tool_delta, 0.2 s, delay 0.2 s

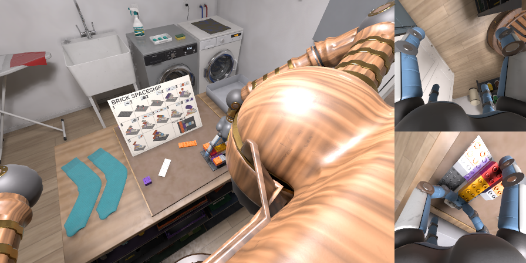R 152 727 555, 0 100 0, -49 0 87, 25, tips 0 -22 163, 116 0 177, -1 22 163, -115 0 177. L -706 597 -107, 0 100 0, 65 0 76, 195, tips 0 110 179, 110 0 179, 0 -110 179, -110 0 179. Base. Head -50 48. Camera 1664, 0 75 66, 100 0 0

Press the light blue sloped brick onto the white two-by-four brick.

R500500500500500500508t500495500i503500498m500505500r496500498 L500499500500500500500 B500500500
